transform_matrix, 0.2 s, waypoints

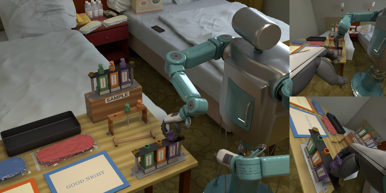R 483 -8 154, 1 -1 -100, 54 -84 1, 25, tips 15 27 124, 24 66 126, 7 67 125. L 401 320 252, -56 -32 -76, -50 86 0, 58, tips 15 -10 124, 24 -83 125, 7 -83 125. Base. Camera 1083 1096 1220, -33 -76 -56, -92 40 -1
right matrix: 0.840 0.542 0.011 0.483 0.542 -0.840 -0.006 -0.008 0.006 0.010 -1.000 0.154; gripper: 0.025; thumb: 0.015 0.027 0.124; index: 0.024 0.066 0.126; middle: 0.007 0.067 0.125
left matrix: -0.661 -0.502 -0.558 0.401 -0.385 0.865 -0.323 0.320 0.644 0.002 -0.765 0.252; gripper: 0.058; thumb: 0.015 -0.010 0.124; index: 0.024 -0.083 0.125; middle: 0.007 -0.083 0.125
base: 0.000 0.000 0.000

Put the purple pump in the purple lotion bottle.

right matrix: 0.838 0.546 0.001 0.483 0.546 -0.838 -0.008 -0.007 -0.003 0.007 -1.000 0.151; gripper: 0.010; thumb: 0.016 0.037 0.122; index: 0.023 0.062 0.125; middle: 0.007 0.062 0.123
left matrix: -0.667 -0.498 -0.554 0.400 -0.375 0.867 -0.328 0.320 0.644 -0.011 -0.765 0.252; index: 0.024 -0.084 0.125; middle: 0.007 -0.084 0.126
